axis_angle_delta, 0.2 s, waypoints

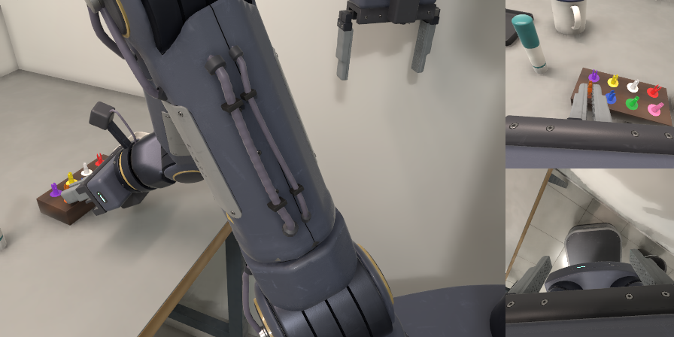R 377 5 199, 0 0 -100, 0 -100 0, 110. L 379 472 44, 44 75 -50, 87 -50 1, 6. Camera -231 340 474, 80 -18 -57, -22 -97 0

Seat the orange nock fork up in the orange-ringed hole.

right position: 0.0 0.0 0.0; rotation: 0.60 -0.80 0.00 0.1
left position: 0.0 0.0 0.0; gripper: 2.1
